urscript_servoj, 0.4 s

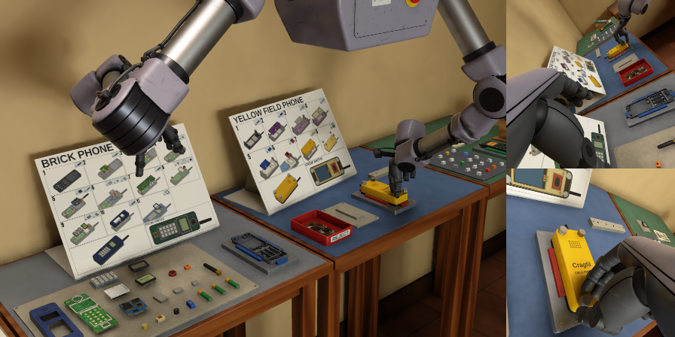R joints -40 10 94 -38 -36 79, 188 -391 58, -1 -1 -100, 72 -69 0, 19, tips 15 30 124, 22 64 125, 5 63 125, -11 40 65, -27 38 58. L joints -18 53 125 90 -68 -58, 319 281 289, 0 -17 -98, -18 97 -17, 96, tips 15 12 123, 26 -105 124, 5 -106 125, -16 -106 122, -40 -102 103. Torso joints 731. Base. Camera -832 924 767, 73 -58 -36, -63 -78 -3
servoj([-0.6966, 0.1784, 1.6333, -0.6558, -0.6235, 1.3828]) # right
rq_move(205) # right
set_thumb([0.015, 0.030, 0.124]) # right
set_index([0.022, 0.064, 0.125]) # right
set_middle([0.005, 0.063, 0.125]) # right
set_ring([-0.011, 0.040, 0.065]) # right
set_little([-0.027, 0.038, 0.058]) # right
servoj([-0.3096, 0.9313, 2.1795, 1.5663, -1.1903, -1.0162]) # left
rq_move(0) # left
set_thumb([0.015, 0.012, 0.123]) # left
set_index([0.026, -0.105, 0.124]) # left
set_middle([0.005, -0.106, 0.125]) # left
set_ring([-0.016, -0.106, 0.122]) # left
set_little([-0.040, -0.102, 0.103]) # left
set_torso([0.731])
set_base([0.000, 0.000, 0.0000])

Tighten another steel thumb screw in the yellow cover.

servoj([-0.7604, 0.3203, 1.6719, -0.1823, -0.3094, 0.6402]) # right
set_little([-0.027, 0.038, 0.060]) # right
servoj([-0.3096, 0.9307, 2.1802, 1.5647, -1.1900, -1.0158]) # left
